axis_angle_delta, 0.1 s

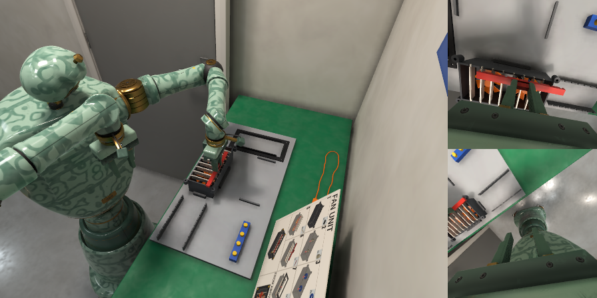R 312 30 293, 0 1 -100, -4 -100 -1, 40. L 401 324 117, 1 -1 -100, 32 -95 1, 23. Camera 887 -198 918, -46 53 -71, 76 65 -1

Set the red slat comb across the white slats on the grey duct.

right position: 0.0 0.0 0.0; rotation: -0.60 -0.80 0.05 0.1
left position: -3.7 1.4 0.0; rotation: 0.00 0.98 0.22 0.6; gripper: 0.0
